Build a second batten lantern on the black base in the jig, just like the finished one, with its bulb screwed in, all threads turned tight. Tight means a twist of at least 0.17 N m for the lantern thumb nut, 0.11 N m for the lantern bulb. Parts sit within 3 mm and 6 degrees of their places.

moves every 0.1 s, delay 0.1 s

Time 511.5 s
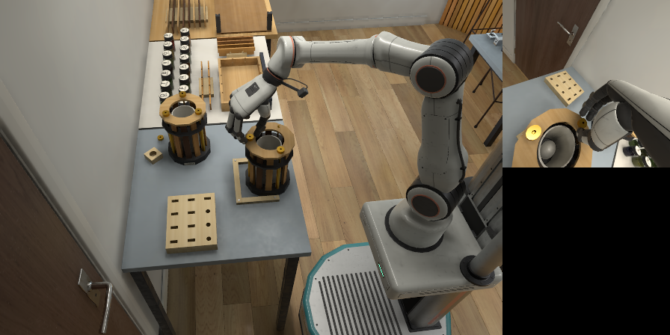C551 R497727465500600500409500458027t521542676i533591677m509591678r486557594l470555585e598628418

R501500499499482500500
R501499500499482500500
R501500500499481500500
R501500501498483500500
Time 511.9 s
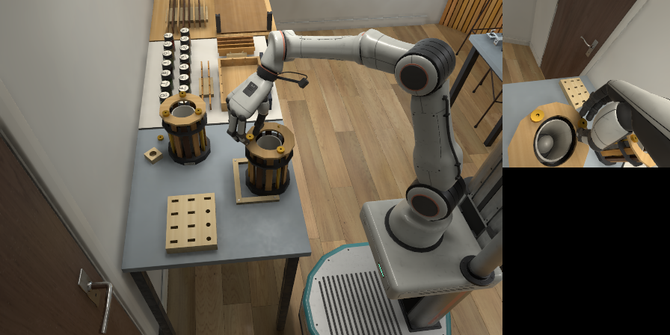C551 R497727465500600500423500437027t521542676i533591677m509591678r486557594l470555585e592632423

R501500501498490500500
R501500500499497500500
hold
hold
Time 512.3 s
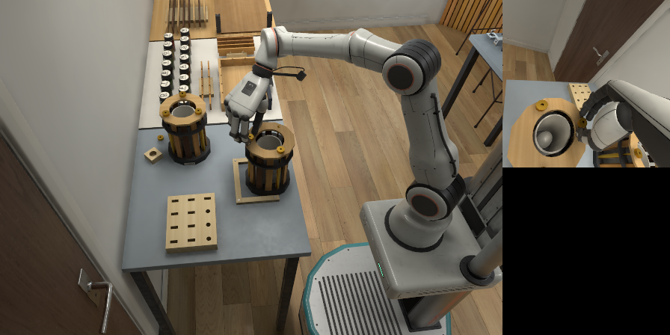C551 R497728465499600498437498422027t521542676i533591677m509591678r486557594l470555585e588635427

hold
R502499500501500500500
Rt501501500m500498500
R502499499t501504500i500497500m500495500
hold
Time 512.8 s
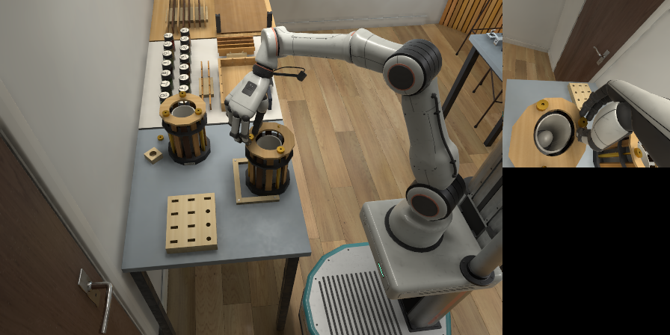C551 R497728465499600499437499423027t521542676i533591677m509590678r486557594l470555585e588634427

Rt500503501i500497501m500495500
Rt500503501i500497501m500501500
Ri500496501m500501500
Rt500505500i500494500
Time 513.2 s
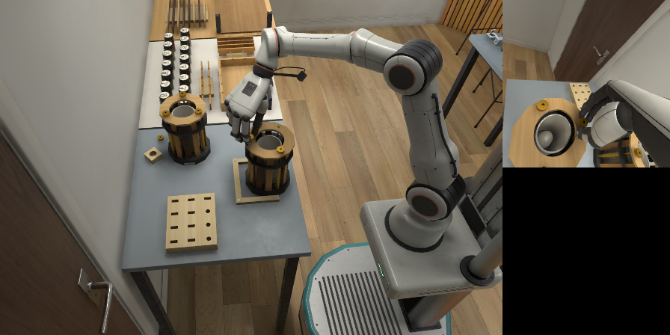C551 R498728465499600499437499423020t521546677i533587678m509587678r486557594l470555585e588634427

Rt500506500i500498500
Rt500502499i500497499m500499499
Rt501515495i499491497m499492497r500500498l500501498
Rt503528489i497483494m499486494r500500496l501500496
